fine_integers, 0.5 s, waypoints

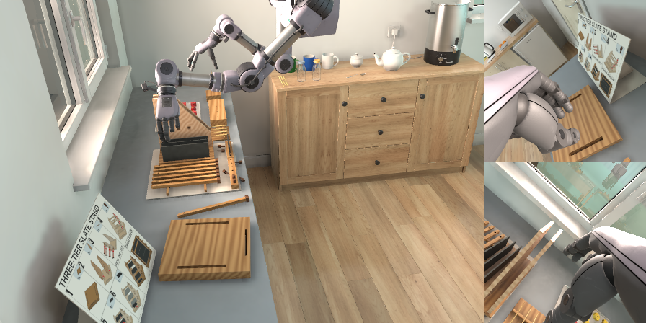R 401 -276 396, 8 -2 -100, 100 0 8, 96, tips 15 -12 123, 26 105 124, 5 106 125, -16 106 122, -40 102 103. L 620 342 374, 0 0 -100, -18 -98 0, 24, tips 15 -27 125, 22 -67 125, 5 -66 125, -11 -40 66, -27 -38 59. Base. Camera 615 1812 1083, -15 -85 -50, -98 21 -6
40111,-27552,39590,21706,21780,652,9600,1501,-1208,12305,2592,10546,12442,500,10635,12531,-1610,10621,12173,-3973,10203,10318,61975,34196,37396,31279,-2789,35,2443,1531,-2697,12473,2221,-6651,12535,500,-6629,12540,-1131,-4017,6604,-2703,-3756,5950,0,0,0

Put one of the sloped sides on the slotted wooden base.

40102,-27601,39609,21705,21781,652,9600,1499,-1201,12307,2592,10539,12445,500,10631,12533,-1610,10615,12175,-3972,10200,10320,61962,34122,37360,31277,-2791,27,2448,1531,-2672,12463,2209,-6622,12524,500,-6616,12534,-1130,-4048,6633,-2687,-3757,5880,-1264,-15919,227
